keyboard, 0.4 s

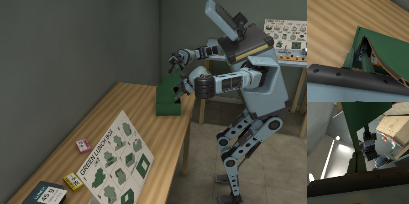R 150 679 1608, -1 -1 -100, 71 70 -1, 2. L 126 779 1412, -69 72 1, -3 -4 100, 22. Base. Camera 904, -1 50 87, 100 2 0

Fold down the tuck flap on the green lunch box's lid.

R> x2 L> d26 r29 s28 k2 e7 l1
